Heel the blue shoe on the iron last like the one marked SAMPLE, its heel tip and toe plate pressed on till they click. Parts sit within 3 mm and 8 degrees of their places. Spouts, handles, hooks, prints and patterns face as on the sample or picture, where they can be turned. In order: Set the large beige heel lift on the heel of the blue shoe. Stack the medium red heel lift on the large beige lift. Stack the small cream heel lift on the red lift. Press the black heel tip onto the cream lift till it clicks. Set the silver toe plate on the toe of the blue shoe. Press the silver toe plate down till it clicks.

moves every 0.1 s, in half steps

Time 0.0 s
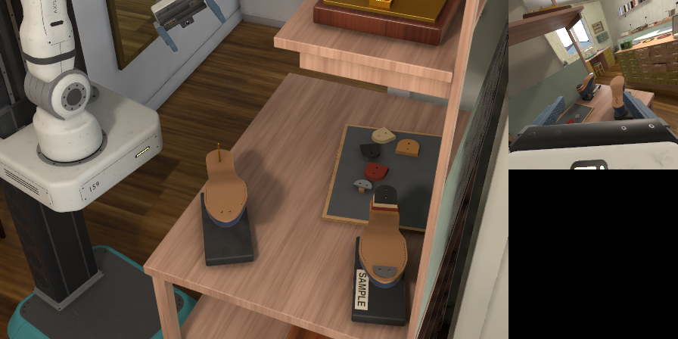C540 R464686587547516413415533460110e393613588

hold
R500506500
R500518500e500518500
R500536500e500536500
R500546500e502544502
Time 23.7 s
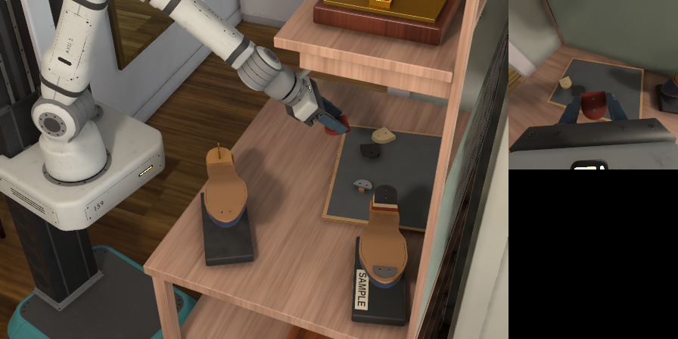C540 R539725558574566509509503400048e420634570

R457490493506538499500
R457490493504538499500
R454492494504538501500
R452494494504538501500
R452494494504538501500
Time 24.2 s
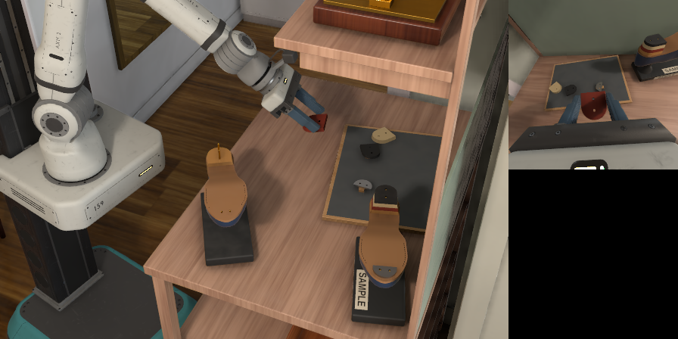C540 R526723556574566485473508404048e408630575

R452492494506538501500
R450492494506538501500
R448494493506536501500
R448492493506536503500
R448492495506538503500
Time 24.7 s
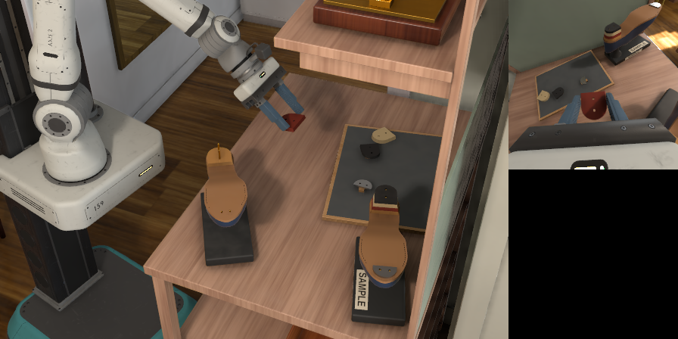C540 R513720554564568464441512420048e398628578

R448492495506538503500
R444492495505538505500
R442492494507538505500
R442492496507538507500
R440492498507538507500
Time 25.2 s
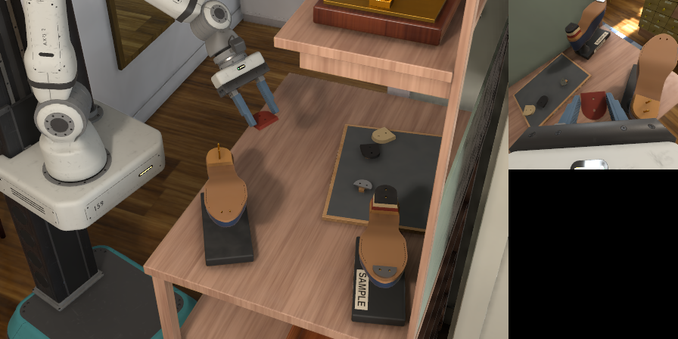C540 R497718553545573448416513447048e392627579

R436494497507536507500
R432496497507536509500
R427498498508536512500
R429502500508534512500
R441514498506528513500
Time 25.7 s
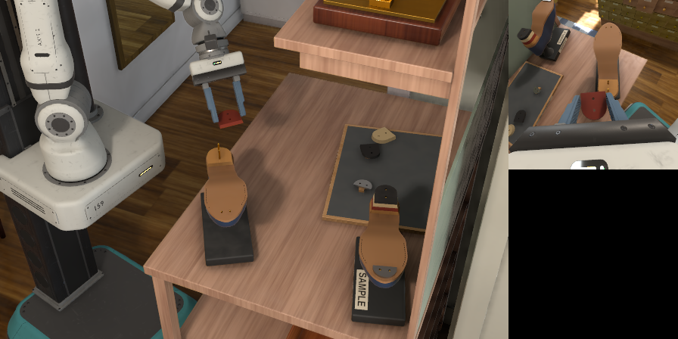C540 R480717552522579443403509475048e385627578

R460524499504520515500
R480522499502512512500
R492512499501506508500
R498506500
hold
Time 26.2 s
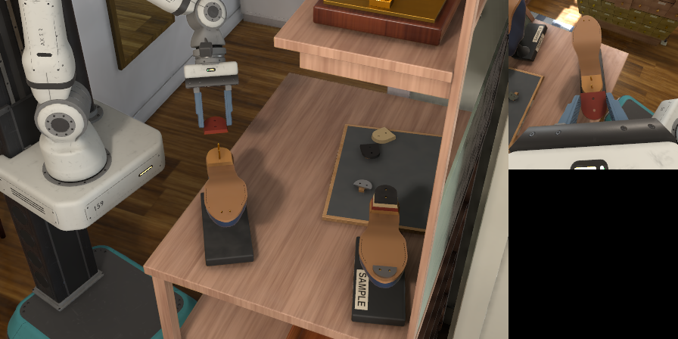C540 R473722552506582443401500489048e389627579

hold
hold
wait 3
R502498488
R504500474
R505500460
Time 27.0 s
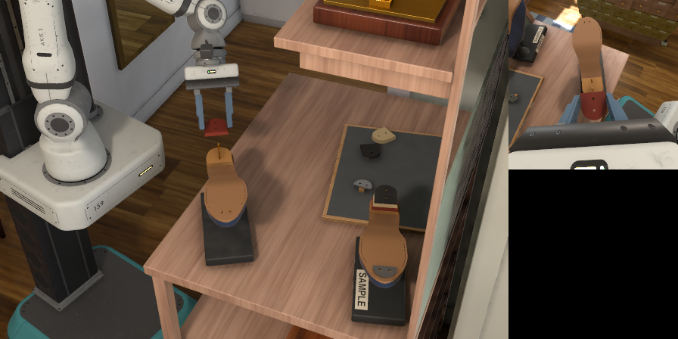C540 R473722549506582443401500489048e389627578

R506502450
R506502452
R506504463
R503506480
R501506494
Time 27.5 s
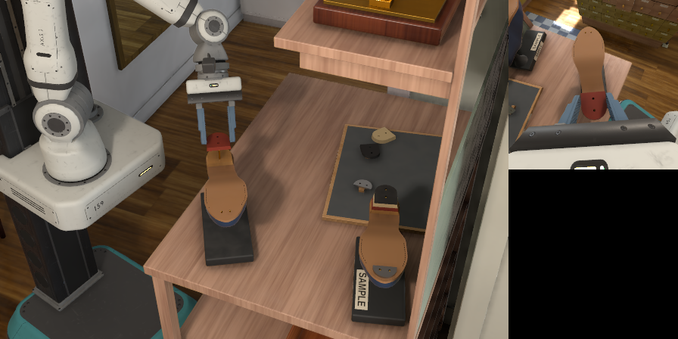C540 R475723539506582443401500489048e391627578

R500504500
hold
hold
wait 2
R498502500
R498506500
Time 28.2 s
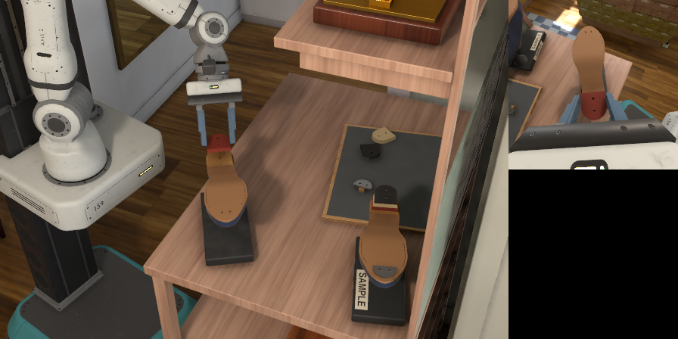C540 R475724539506582443401500489048e392627578

R500506500
R502504500
R500504500
R500506500
R500508500
